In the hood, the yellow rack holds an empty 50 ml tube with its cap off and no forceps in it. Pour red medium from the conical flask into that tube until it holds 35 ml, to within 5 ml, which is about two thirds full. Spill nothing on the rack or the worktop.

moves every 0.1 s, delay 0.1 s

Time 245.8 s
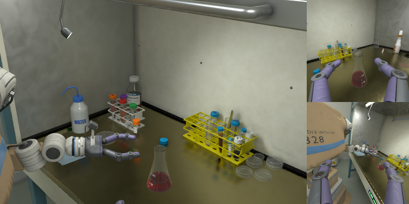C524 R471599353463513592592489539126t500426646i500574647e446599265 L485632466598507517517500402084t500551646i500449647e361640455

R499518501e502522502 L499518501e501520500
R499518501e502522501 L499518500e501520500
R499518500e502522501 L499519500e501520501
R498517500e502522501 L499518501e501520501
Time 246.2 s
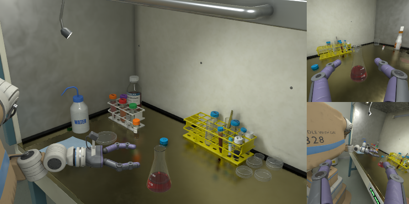C524 R471608353463513592592489539126t500426646i500574647e447609265 L485641466598507517517500402084t500551646i500449647e361649455

R498513501e503521502 L499513501e502521501
R499507501e503515502 L499507500e503516501
Re502506502 Le502507500
hold
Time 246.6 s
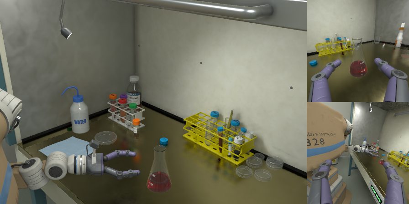C524 R470614353463513592592489539126t500426646i500574647e448618266 L485647466598507517517500402084t500551646i500449647e361657456

hold
hold
hold
L503500501t500499500i500501500
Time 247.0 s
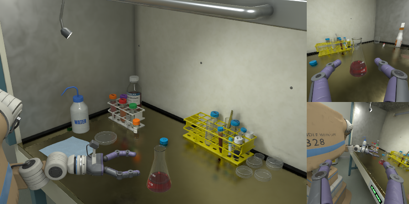C524 R470614353463513592592489539126t500426646i500574647e448619266 L485647466598507517517500402084t500551646i500449647e361657455

L508501502t500492500i500513500
L516501504t500495500i500505500
L522501505i500505500
L524501505i500503500
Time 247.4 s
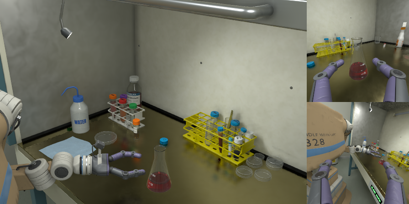C524 R470614353463513592592489539126t500426646i500574647e448619266 L490648467598507517517500402072t500545646i500457647e366659456

L524502504t500494500i500505500
R498499500 L521501504t500497500i500505500
L517500504t500496500i500505500
L511500502t500495500i500505500
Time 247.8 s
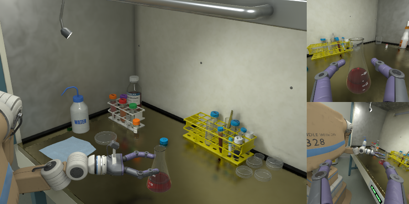C524 R470614353463513592592489539126t500426646i500574647e448619266 L501649469598507517517500402064t500542646i500461647e377663458

L507500501
Lt500498500i500502500
Lt500491499i500514498
Lt500495500i500505500
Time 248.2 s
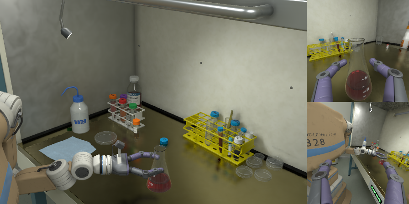C524 R470614353463513592592489539126t500426646i500574647e448619266 L504649469598507517517500402056t500537646i500465647e381664459

Lt500495500i500505500
Lt500496500i500498500
Lt500495500i500498500
Lt500495500
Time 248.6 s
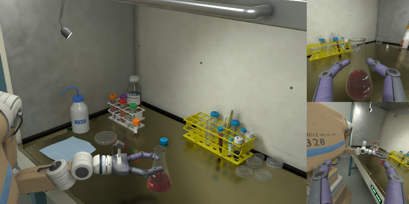C524 R470614353463513592592489539126t500426646i500574647e448619266 L504649469598507517517500402043t500531646i500471646e381664459

Lt500498500i500503500
Lt500488496i500521494
Lt500475490i500539484
L499498501t500467484i500548474
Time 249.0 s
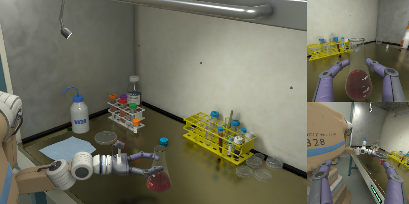C524 R470614353463513592592489539126t500426646i500574647e448619266 L504649469598507517517500402039t500527646i500471646e381664459

L499495500t500467484i500546475
L499490500t500466484i500546475
L499482500
L499477501i500547475
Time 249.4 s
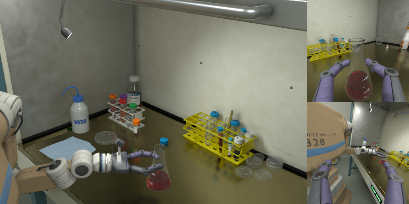C524 R470614353463513592592489539126t500426646i500574647e448619266 L504646469598507517517500402035t500525645i500473645e381664459

L499479500
L499485500
L499491500
hold
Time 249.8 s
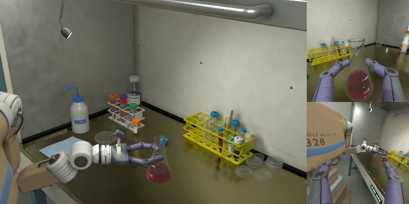C524 R470614353463513592592489539126t500426646i500574647e448619266 L504639469598507517517500402035t500525645i500474645e385664459

hold
hold
L500497502
L501495504
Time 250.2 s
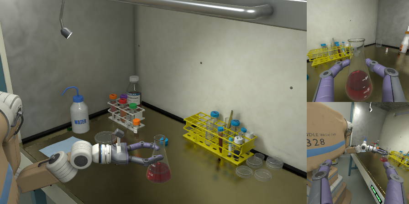C524 R470614353463513592592489539126t500426646i500574647e448619266 L504639469598507517517500402035t500525645i500474645e385664459

L503491509500498500500
L505488515500496499500
L508487522500492500500
L510486528500488500500
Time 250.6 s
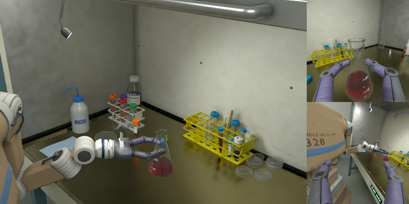C524 R470614353463513592592489539126t500426646i500574647e448619266 L506636474597507522522500402035t500525645i500474645e388665461

L511487531502485500500
L512489532503484501500
L511491530506484502500
L509493527508485504500
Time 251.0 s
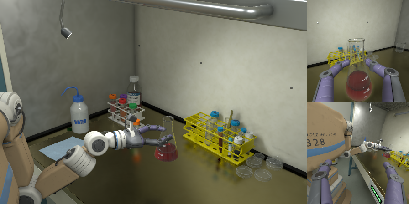C524 R470614353463513592592489539126t500426646i500574647e448619266 L510631487591507540540502408035t500525645i500474645e403665451

L509495526509486506500
L509495524511487507500
L508496522511487508500
L508497521511488508500
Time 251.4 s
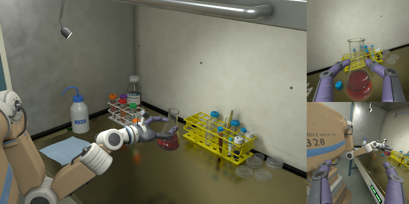C524 R470614353463513592592489539126t500426646i500574647e447619266 L515629500579507561558521421035t500525645i500474645e418662443

L509497520511489509500
L508497520511489510500
L508497519511490510500
L509498519510491510500
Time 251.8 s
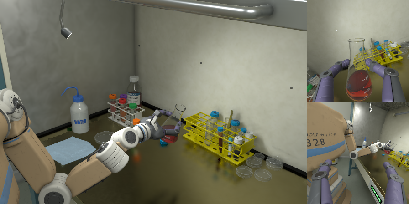C524 R471614353463513592592489539126t500426646i500574647e447619266 L519629509567506574566542437035t500525645i500474645e429657443

L509498519509491511500
L509498518509492512500
L509499517510492513500
L510500518510492513500
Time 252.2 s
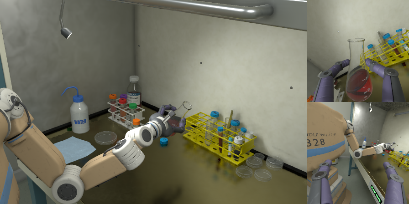C524 R471614353463513592592489539126t500426646i500574647e447619266 L523629518555505583564561453035t500525645i500474645e438652446

L511500518509493513500
L511500517508494513500
L512501516508495514500
L512502516508496514500
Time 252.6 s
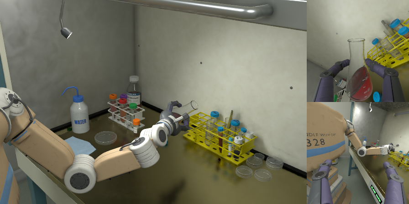C524 R471614353463513592592489539126t500426646i500574647e447619266 L528630526545504589553579470035t500525645i500474645e446645450

L512503515507497513500
L513503514506498512500
L513503511505499510500
L511503509504500508500
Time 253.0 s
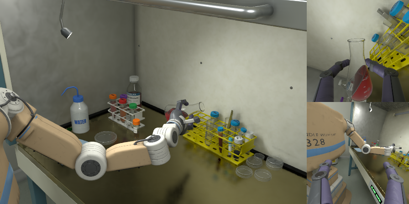C524 R471614353463513592592489539126t500426646i500574647e447619266 L535632533540503592538590481035t500525645i500474645e453637454

L510503507503500506500
L508503504502500504500
L505501502
L501499501500501501500
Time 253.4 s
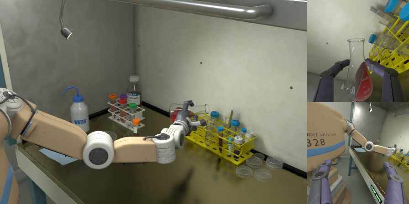C524 R471614353463513592592489539126t500426646i500574647e447619266 L539634535539502592531594485035t500525645i500474645e458628457

hold
hold
hold
L498497500500500501500
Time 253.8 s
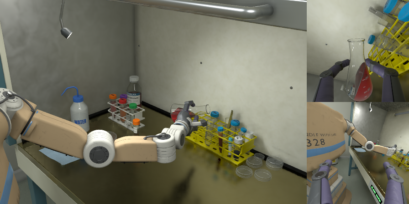C524 R470614353463513592592489539126t500426646i500574647e447619266 L540634536540502592531594484035t500525645i500474645e459627457

hold
L497498500500499501500
L497499499500498501500
L497499499501499502500
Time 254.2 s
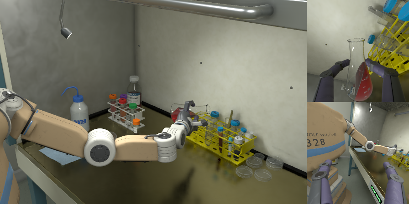C524 R470614353463513592592489539126t500426646i500574647e447619266 L540635536539503592530594484035t500525645i500474645e460626457

hold
L497499500502500503500
L497499501502500504500
L497499501502500505500
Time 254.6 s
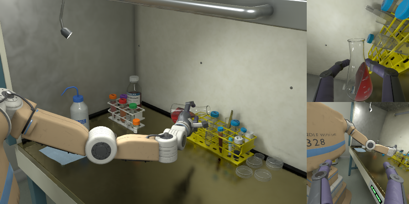C524 R470614353463513592592489539126t500426646i500574647e447619266 L540635536538502592526596486035t500525645i500474645e461624457

L498499501503500506500
L498499501504500506500
L497500501504500506500
L497500500503500507500
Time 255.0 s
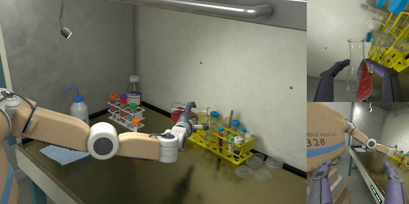C524 R471614353463513592592489539126t500426646i500574647e447619266 L540636537538501592518598491035t500525645i500474645e462621458

L497500499503500507500
L497498499503500506500
L497497499503500506500
L496496499503500505500
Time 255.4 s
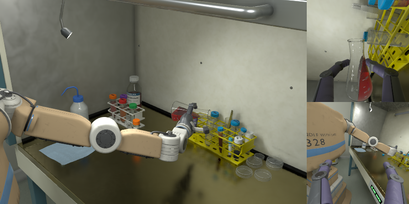C524 R471614353463513592592489539126t500426646i500574647e447619266 L541637537538501593510599495035t500525645i500474645e463617459

L496496499502500505500
L496496499502500504500e499503498
L496495500502500503500e498505498
hold
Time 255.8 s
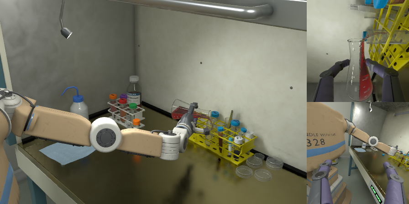C524 R471614353463513592592489539126t500426646i500574647e447619266 L541637536538500593502600499035t500525645i500474645e464616459

L496496499
hold
hold
hold
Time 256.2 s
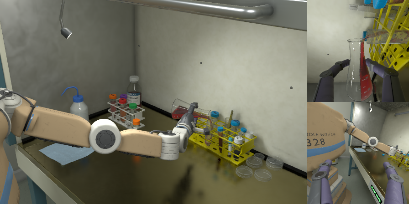C524 R471614353463513592592489539126t500426646i500574647e447619266 L541636536538500593501600499035t500525645i500474645e463617459

hold
hold
hold
hold
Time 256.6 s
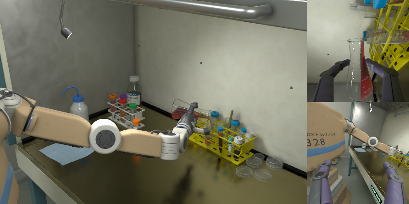C524 R471614353463513592592489539126t500426646i500574647e447619266 L541636536538500593502600499035t500525645i500474645e463617459

hold
hold
hold
hold
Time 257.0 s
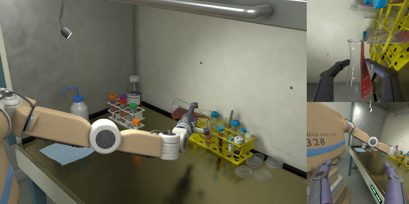C524 R471614353463513592592489539126t500426646i500574647e447619266 L541636536538500593502600499035t500525645i500474645e463617459

hold
hold
hold
hold
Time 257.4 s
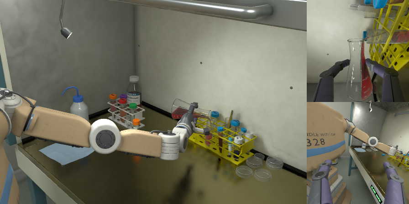C524 R471614353463513592592489539126t500426646i500574647e447619266 L541636536538500593502600499035t500525645i500474645e463617459

hold
hold
hold
hold
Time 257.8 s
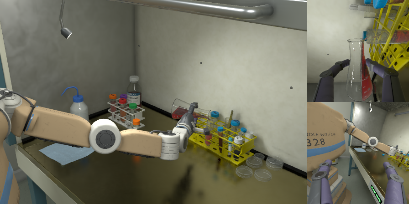C524 R471614353463513592592489539126t500426646i500574647e447619266 L541636536538500593502600499035t500525645i500474645e463617459

L496497500501500501500
hold
L496496500
L496496499500500501500
